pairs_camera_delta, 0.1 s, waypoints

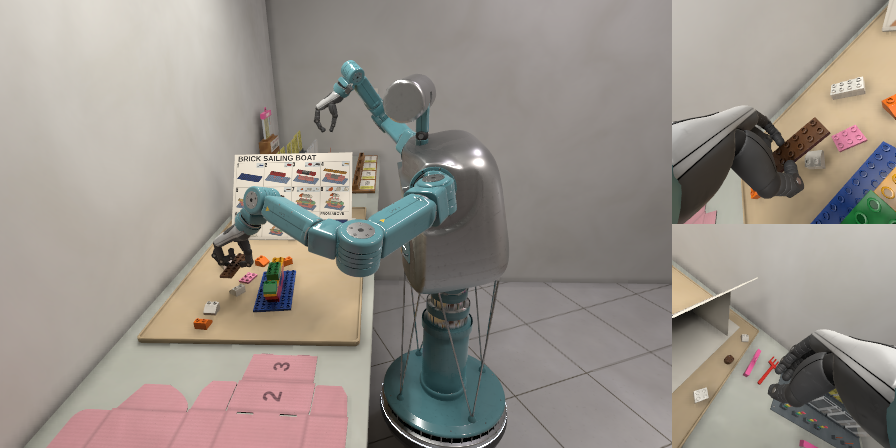R -34 -363 1585, 6 92 39, -97 -4 23, 16, tips 15 31 124, 21 63 125, 4 62 125. L -267 116 1092, 4 92 40, 99 2 -15, 16, tips 18 -24 108, 18 -66 108, 6 -45 63. Base. Camera 617, -5 -92 -40

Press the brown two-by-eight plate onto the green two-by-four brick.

R: position x=+0 y=+0 z=+0 rotation rx=+0.0 ry=+0.0 rz=+0.0 grip=+1 thumb thumb_x=+0 thumb_y=+0 thumb_z=+0 index index_x=+0 index_y=+1 index_z=+0 middle middle_x=+0 middle_y=+1 middle_z=+0 | L: position x=+66 y=-27 z=-3 rotation rx=+0.0 ry=-5.0 rz=-2.8 grip=-14 thumb thumb_x=-1 thumb_y=-8 thumb_z=-4 index index_x=+2 index_y=+11 index_z=-6 middle middle_x=+0 middle_y=+0 middle_z=+1 | base forward=+0 left=+0 turn_left=+0.0
